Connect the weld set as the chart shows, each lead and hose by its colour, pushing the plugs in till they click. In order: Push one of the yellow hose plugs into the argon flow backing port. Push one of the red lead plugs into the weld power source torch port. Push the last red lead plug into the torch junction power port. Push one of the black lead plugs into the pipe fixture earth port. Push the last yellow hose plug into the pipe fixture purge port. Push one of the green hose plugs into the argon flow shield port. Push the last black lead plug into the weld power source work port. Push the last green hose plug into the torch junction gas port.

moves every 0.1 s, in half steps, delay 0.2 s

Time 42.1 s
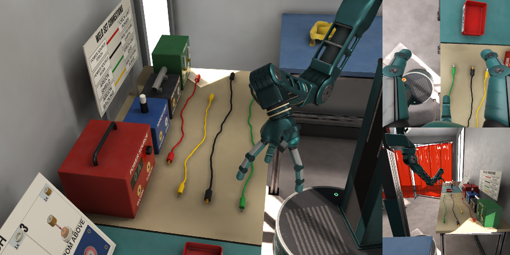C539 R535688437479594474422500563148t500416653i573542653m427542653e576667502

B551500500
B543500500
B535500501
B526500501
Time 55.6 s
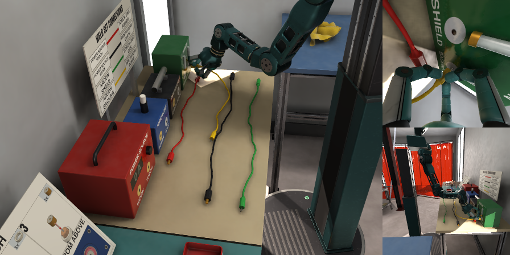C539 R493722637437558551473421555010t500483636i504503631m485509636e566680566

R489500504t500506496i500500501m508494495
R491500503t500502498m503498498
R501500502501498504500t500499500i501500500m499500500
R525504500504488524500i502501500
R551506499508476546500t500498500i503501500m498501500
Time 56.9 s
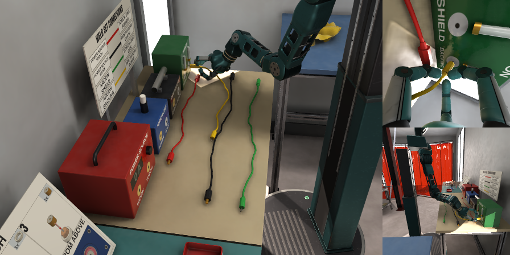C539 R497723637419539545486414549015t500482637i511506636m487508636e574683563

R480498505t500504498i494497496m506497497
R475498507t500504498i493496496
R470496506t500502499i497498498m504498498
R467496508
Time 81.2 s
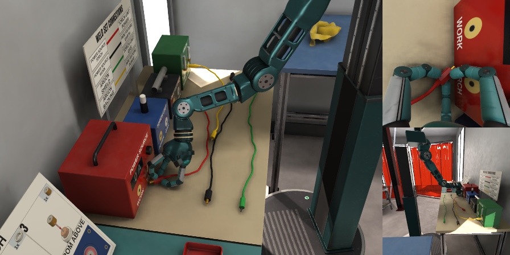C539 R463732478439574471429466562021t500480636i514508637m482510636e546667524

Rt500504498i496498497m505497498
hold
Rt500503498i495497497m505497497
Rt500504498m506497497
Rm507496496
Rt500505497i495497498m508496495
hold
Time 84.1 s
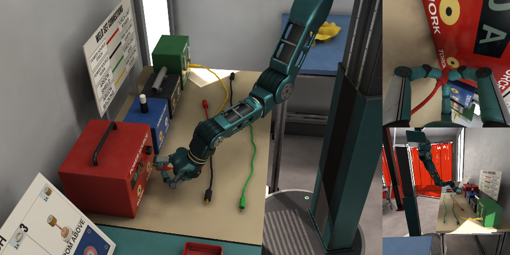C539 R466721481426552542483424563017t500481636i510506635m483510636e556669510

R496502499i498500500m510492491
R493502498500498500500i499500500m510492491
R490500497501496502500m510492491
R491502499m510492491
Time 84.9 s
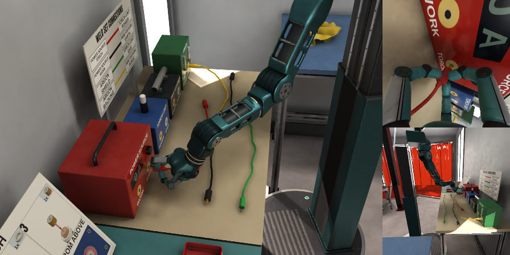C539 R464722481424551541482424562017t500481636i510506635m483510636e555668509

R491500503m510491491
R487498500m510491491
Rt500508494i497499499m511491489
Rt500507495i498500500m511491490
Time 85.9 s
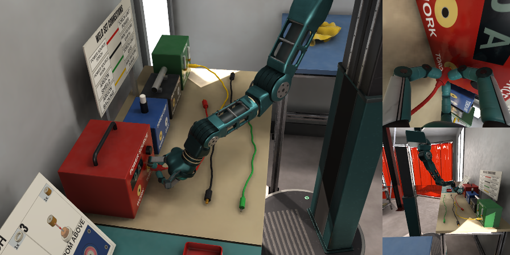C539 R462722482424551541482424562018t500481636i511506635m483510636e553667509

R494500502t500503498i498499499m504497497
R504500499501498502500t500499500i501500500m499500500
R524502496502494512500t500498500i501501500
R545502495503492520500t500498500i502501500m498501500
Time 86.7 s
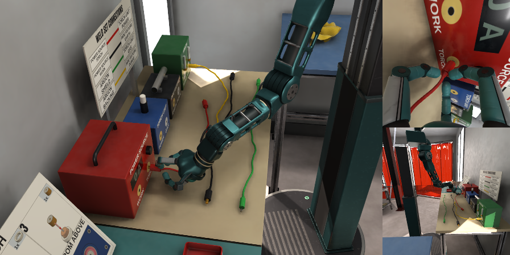C539 R467722481418542538488421560022t500479636i513508635m481511636e561671512

R490502501m504498500
R492500503t500501499i497498498m502499498
R489498504t500501500i500500501m501499500
R484498503t500501500i498499499m502499499
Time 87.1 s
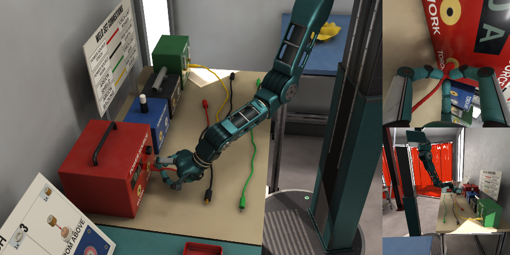C539 R465722482418542538488421560014t500485636i513507636m486508636e560671512

R480496503t500502499i497498498m503498499
R472496506
R469498507
R467498508
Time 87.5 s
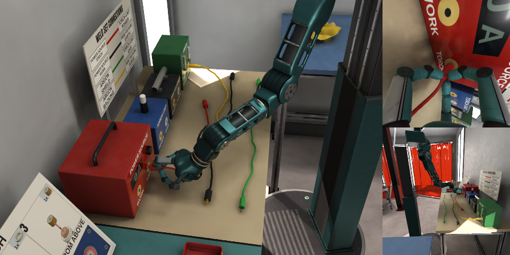C539 R464722482418542538487421560011t500485634i510506634m487507633e558670511

R473498507
hold
R474498509
hold
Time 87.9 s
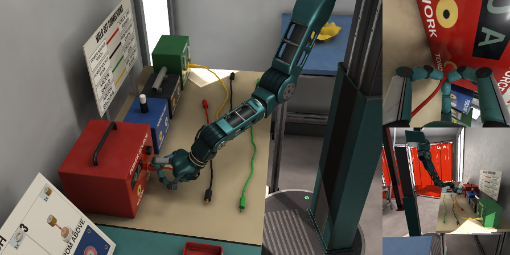C539 R463722482418543538487421560011t500484634i510506634m488507632e557669511

R475498509
R487498507
R497498503
R501498504t500499501i503502501m498501502
R506498504t500493502i510506502m492504503
R511494502t500489502i514508502m488507503
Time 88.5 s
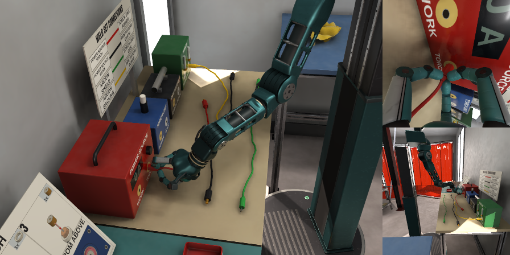C539 R463722482418542538488421560010t500484635i509505634m488507633e558670511

R523486498t500490502
R530468496492506503500t500495500
R535454502484514503500i503502501
R537446532478522504500
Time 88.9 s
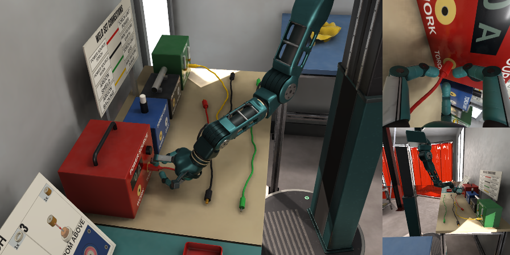C539 R465720482418542538488421561033t500474637i521512636m479512636e560671513

R538450565478530504500
R540470596481536500500
R542490612484540497500
R543502621486542496500
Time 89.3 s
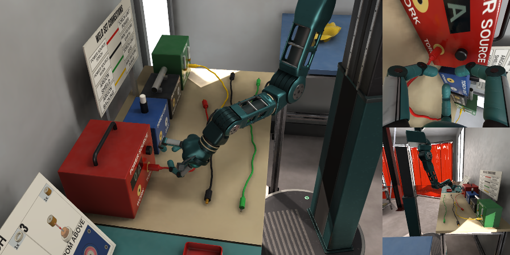C539 R473710488423546543499431572038t500473636i524514637m477514636e568675519

R541504621487542498500
R539504622487542498500
R535504621485544501500
R533506622485546501500
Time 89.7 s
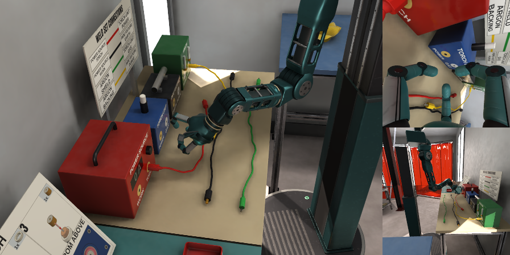C539 R483710513438554558519439577038t500473636i524514637m477514636e576679529

R533510622484548502500
R533514622484548503500
R530516621485548505500
R530522619485546505500
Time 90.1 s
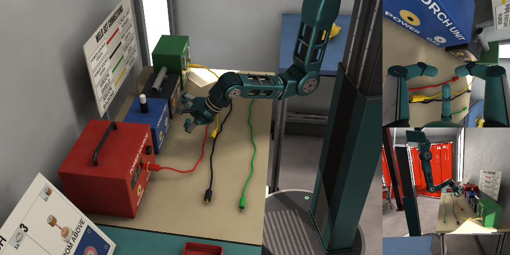C539 R492712542462562568548450572038t500473636i524514637m477514636e585680536

R528528615485546505500
R526536603487540505500
R522540586489532506500
R514544559489522504500
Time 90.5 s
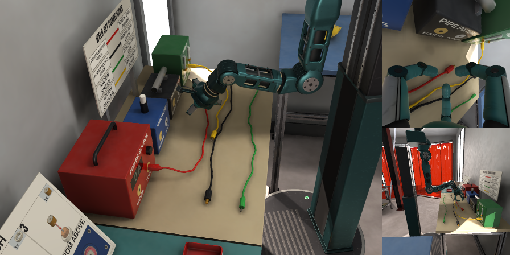C539 R498716564480569570569459559038t500473636i524514637m477514636e587680537

R508540533491514503500
R502524516
hold
R500500500500500500500
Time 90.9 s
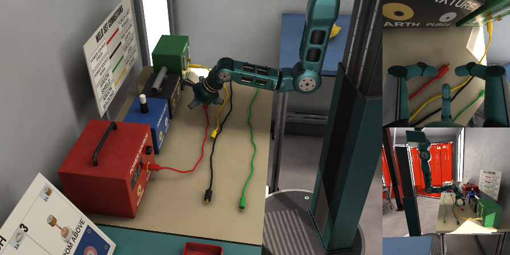C539 R502725578491574566581466549038t500473636i524514637m477514636e587680537

hold
R500500500
R505508507500502500500
R508516512
R507522513500502500500
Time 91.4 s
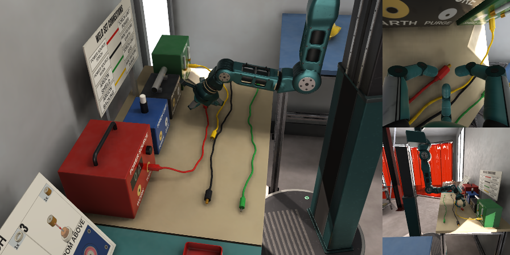C539 R502726578491574566581466548038t500473636i524514637m477514636e587680537

R501524510
R498520507
R499514503t500504500i497499500m502499500
R500508500t500506500i496497500m504498500
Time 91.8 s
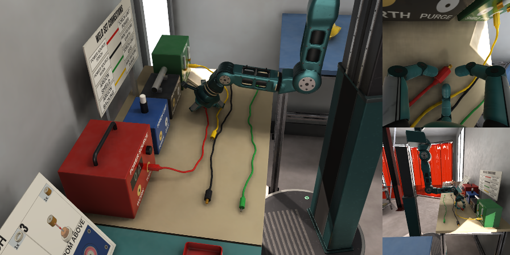C539 R503731580492574567581466547038t500473636i524514637m477514636e587680537

R500506500
Rt500503500i496497500m504498500
R500506500t500502500i496497500m504498500
Rt500502500i496497500m504498500
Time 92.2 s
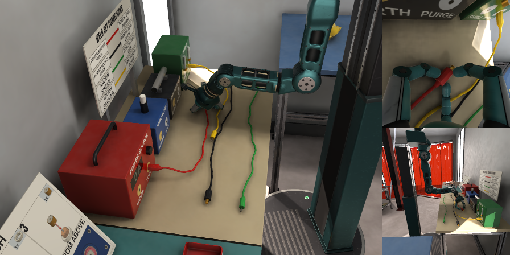C539 R503732581492574567581466547029t500479636i520512637m480512636e587680537

R503508501t500503501i495497500m504498501
Rt500499500i495497500m499500500
Ri495497500
Rt500500499i499500499m501500499
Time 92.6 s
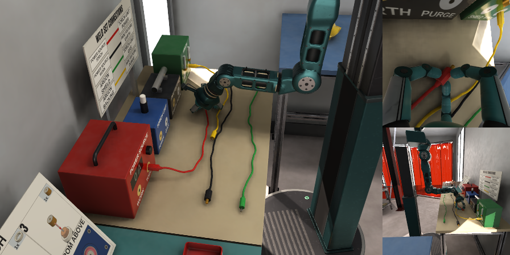C539 R503732580492574566581467548021t500481637i515509637m483510637e587680537

R500508500t500504498i497498497m505497498
Ri496497497
Rm505497498
Rt500504498i496497498m506497497
Rt500505498m507496496
Rt500505497i495497498
Rt500506497m508495495
hold
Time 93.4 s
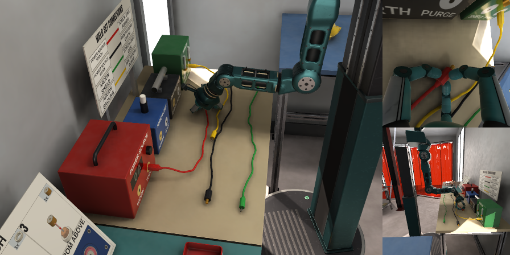C539 R503733581492574567581466548019t500481636i512507634m484510636e586680537

Rt500507496i494497498m509495494
R500506500t500507495i494496497m510494492
R500500500t500508495i493496497m511493492
R500494500
R501486502t500509494i493496497m513493491
R500478500t500507495i496498499m510494492
R500468494501496502500i497499500
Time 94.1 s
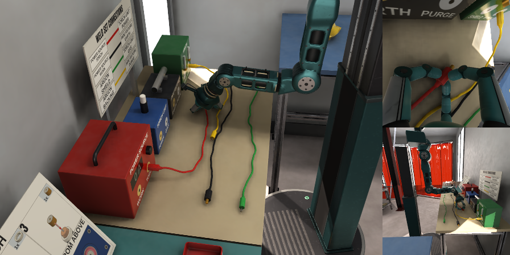C539 R503732581492574566581466548018t500481636i511506634m483510636e587680537

R499460485501490504500m510494492
R493456469503480503500m510493492
R486456450504470505500
R482462430504460505500
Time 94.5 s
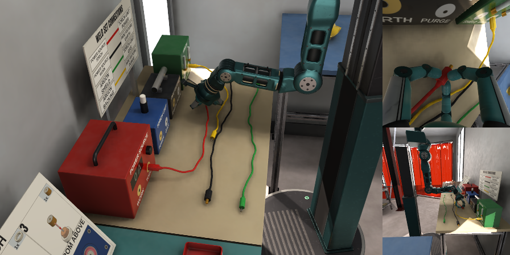C539 R503726579489574566580467550017t500481636i510506634m484509636e588680537

R478470421506454504500t500509494i497498499m512492491
R478480414506450504500t500510493i496498498m513492489
R475486411506450504500i494497497m514491488
R473492412505450502500m514491488
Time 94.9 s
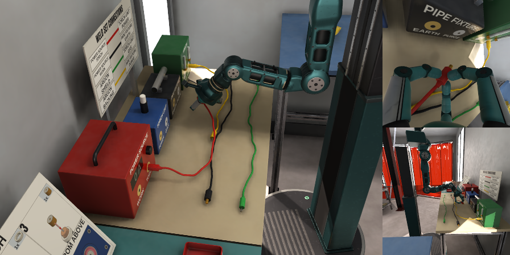C539 R498717564466570562562467571017t500481636i510506635m484509636e595680537

R471496413506450504500m514491488
R469502413506450504500i495497498m514490488
R467506414506450506500t500511492m514490488
R461508414506450506500m514490488
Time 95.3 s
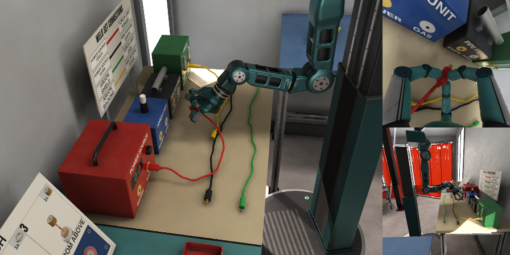C539 R492716547446567551537465586017t500481636i510506635m484509636e596680537

R458512417506452506500m514490488
R456516429505456507500m514490488
R455518444504462505500m514490488
R456518467501472504500m514490488
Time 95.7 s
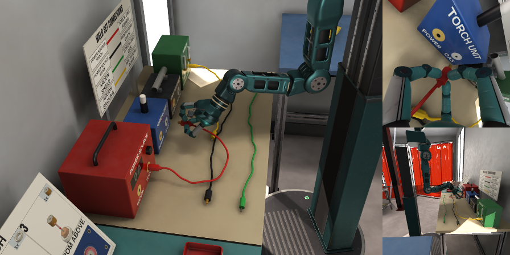C539 R483718526427561529504460592017t500481636i510506635m484509636e590680537

R461516486499482503500i495498498m514490488
R476510498499492503500m514490487
Rt500508494i498500500m510491491
Rm510491491
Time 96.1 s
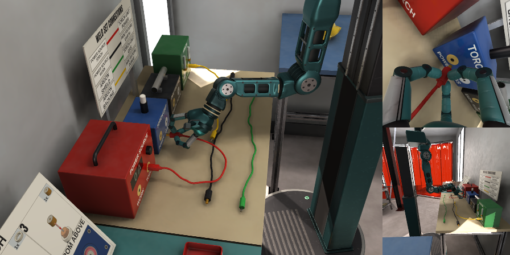C539 R474721520421559516488459591017t500481636i510506635m484509636e583680536

Rm510491491
Rm510491490
R497500497501502508500i499500500m510491490
R494498494503504516500i499500500m511491490
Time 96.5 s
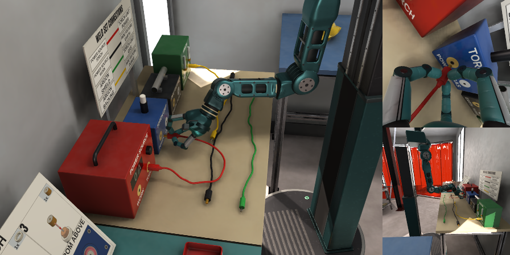C539 R474721520420558516488459590017t500481636i510506635m484509636e583680536

R496498495503504514500i499500500m511491490
Ri499500500m511491490
Ri499500500m511491490
Ri499500500m511491490
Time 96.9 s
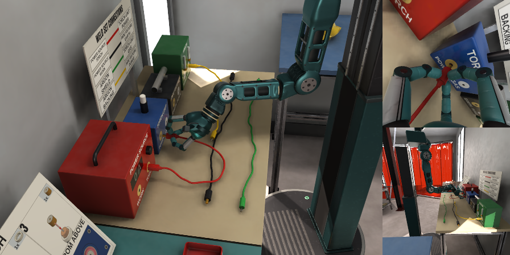C539 R473721519417552519493457590017t500481636i510506635m484509636e584680536

Rm511491490
R497502499m511491490
R496502499499500498500m511491490
R496502499m511491490
R496502501m511491490
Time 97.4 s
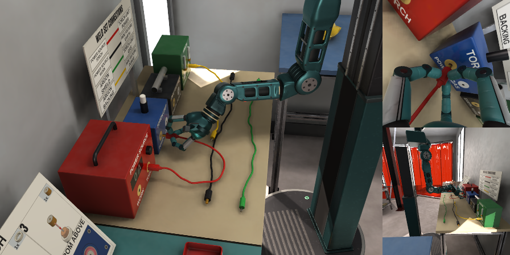C539 R472721519416551519494457590017t500481636i510506635m484509636e584680536

R495504504m511491490
R494506506m511491490
R494506506m511491490
R493504505m511491490
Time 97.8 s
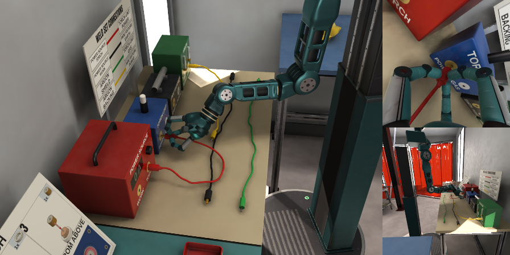C539 R471721519417552519493457590017t500481636i510506635m484509636e583680536

R491502503m511491490
R487498500m511491490
R489498500t500509493i498499500m512490489
R492498501t500510493i496498499m513489488
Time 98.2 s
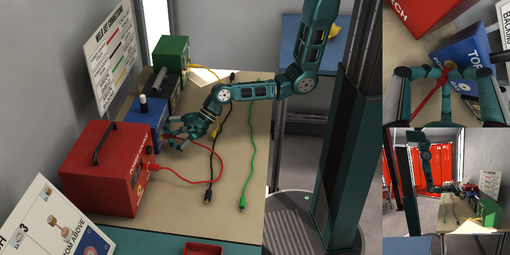C539 R470722520417552518493457590017t500481636i511506635m484509636e582680536

Ri495498498m514489487
Ri495498498m513489488
Ri495498498m513489488
R496500499i495498498m513489488
